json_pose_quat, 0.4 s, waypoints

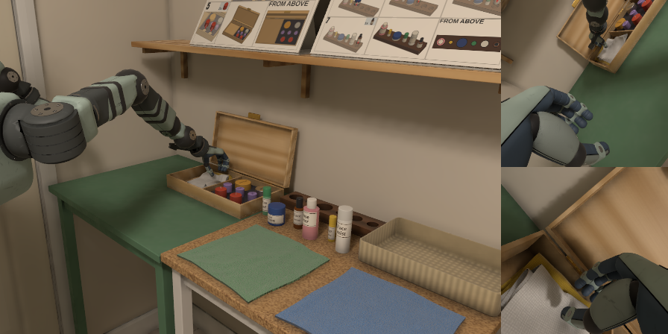R 716 -346 839, 22 -13 -97, 83 -50 26, 26, tips 13 20 104, 18 59 106, 3 59 105, -11 59 102. L 471 61 1001, 9 -7 -99, -75 66 -11, 31, tips 13 -17 104, 17 -61 105, 3 -61 105, -11 -61 102. Base. Camera -688 -769 1339, 93 20 -32, 21 -98 1
{"right": {"position": [0.716, -0.346, 0.839], "rotation": [0.112, 0.864, 0.486, 0.064], "gripper": 0.026, "thumb": [0.013, 0.020, 0.104], "index": [0.018, 0.059, 0.106], "middle": [0.003, 0.059, 0.105], "ring": [-0.011, 0.059, 0.102]}, "left": {"position": [0.471, 0.061, 1.001], "rotation": [0.025, -0.411, 0.910, -0.051], "gripper": 0.031, "thumb": [0.013, -0.017, 0.104], "index": [0.017, -0.061, 0.105], "middle": [0.003, -0.061, 0.105], "ring": [-0.011, -0.061, 0.102]}, "base": [0.000, 0.000, 0.000]}

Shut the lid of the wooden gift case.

{"right": {"position": [0.700, -0.354, 0.888], "rotation": [0.133, 0.861, 0.485, 0.077], "gripper": 0.022, "thumb": [0.013, 0.024, 0.104], "index": [0.018, 0.055, 0.105], "ring": [-0.011, 0.056, 0.102]}, "left": {"thumb": [0.012, -0.017, 0.104], "index": [0.017, -0.062, 0.105], "middle": [0.003, -0.060, 0.106], "ring": [-0.010, -0.061, 0.102]}}
